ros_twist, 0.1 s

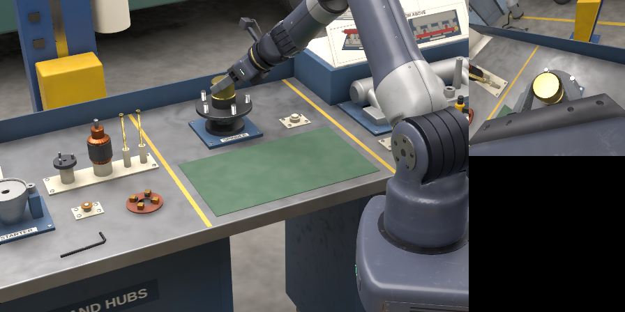R 507 -465 125, 74 -24 -63, -31 -95 0, 54. Base. Camera 181 1178 910, 16 -85 -51, -99 -16 -4

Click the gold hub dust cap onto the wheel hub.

twist: {linear: {x: 0.001, y: -0.001, z: 0.014}, angular: {x: 0.00, y: 0.00, z: 0.00}}
gripper: {position: 0.045}
cmd_vel: {linear: {x: 0.000, y: 0.000}, angular: {z: 0.00}}
